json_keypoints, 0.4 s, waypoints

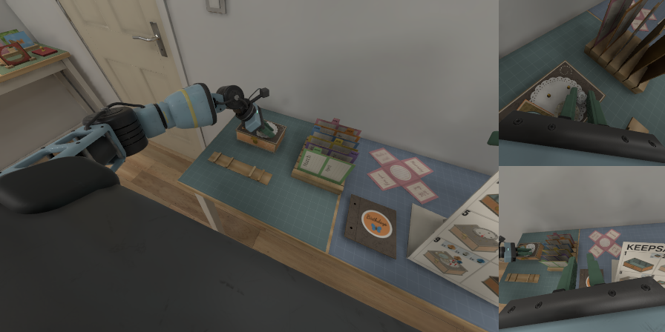R 485 -234 357, 76 14 -64, 17 -99 -1, 20. L 667 171 72, 34 -59 -73, -87 -50 0, 19. Base. Head 25 53. Camera 167 31 534, 55 25 -80, 42 -91 0
{"right": {"points": [394.1, -250.0, 433.4, 481.6, -213.9, 356.9, 488.4, -253.1, 356.6]}, "left": {"points": [626.6, 242.3, 160.2, 650.1, 161.6, 72.4, 683.7, 180.7, 72.3]}, "base": [0.0, 0.0, 0.000], "head": [0.429, 0.921]}

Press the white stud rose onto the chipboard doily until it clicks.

{"right": {"points": [394.1, -250.1, 432.9, 481.5, -214.0, 356.4, 488.4, -253.2, 356.0]}, "left": {"points": [626.5, 242.2, 157.5, 658.1, 166.1, 69.6, 675.9, 176.3, 69.6]}, "base": [0.0, -0.1, 0.000]}
